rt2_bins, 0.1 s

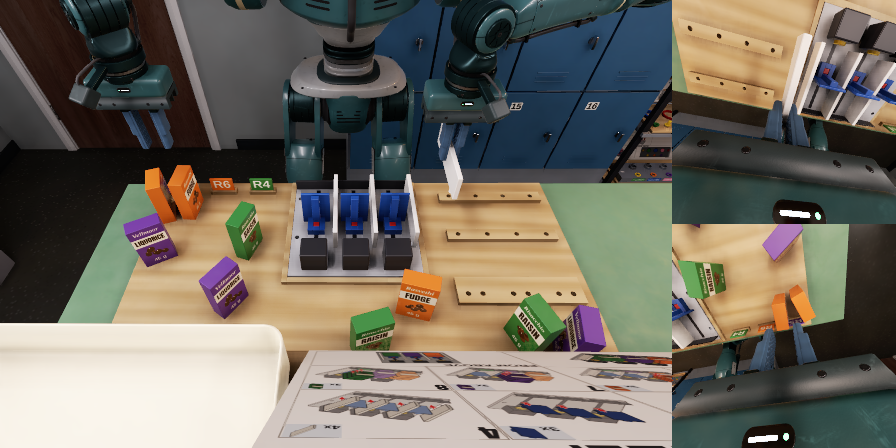R 400 -331 1044, -1 0 -100, 0 -100 0, 26. L 410 161 1023, 0 0 -100, -1 -100 0, 7. Base. Camera 929 -23 1447, -65 -1 -76, 0 100 -1

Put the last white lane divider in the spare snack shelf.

0 128 128 128 128 128 128 195 128 109 136 128 128 128 254 128 128 128
